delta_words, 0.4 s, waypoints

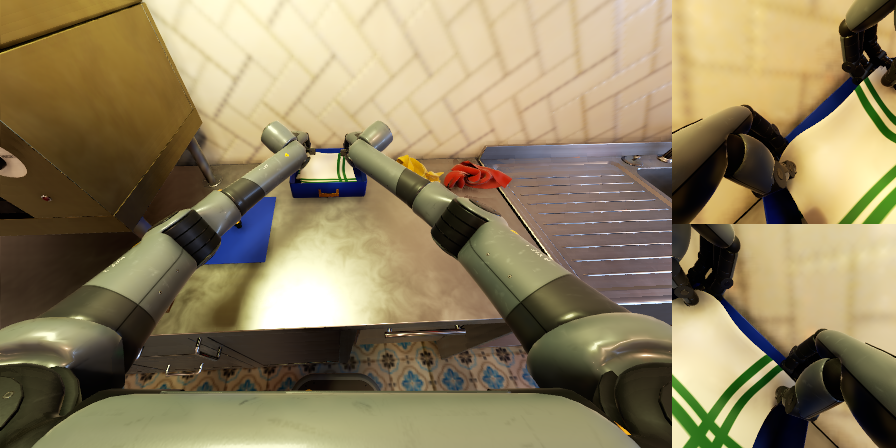R 54 493 703, -7 97 25, -25 -26 93, 3, tips 16 45 120, 25 64 124, 6 64 125, -14 57 121. L -114 487 700, 4 96 27, -15 27 -95, 0, tips 20 -43 121, 25 -61 125, 6 -59 125, -13 -53 121. Base. Head 0 52. Camera 1465, 0 78 62, 100 0 0

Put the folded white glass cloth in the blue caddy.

R right 3 down 34 away 4 tipaway 0 close 3t505520490i499485495m500488495r500500500 L left 2 down 34 away 3 ccw 1t500479489i499517493m500510495r500500500 B500500500
